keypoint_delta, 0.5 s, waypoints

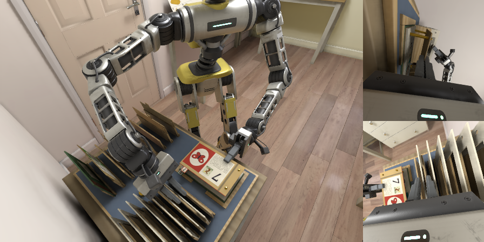R -45 514 220, 54 80 -24, -64 21 -74, 15. L 119 582 368, -66 -1 -75, 0 -100 1, 1. Base. Camera 642, -5 71 70, 100 7 0

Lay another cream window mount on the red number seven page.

R500500501491503487509497509 L500500500499504500499495500 B500500500
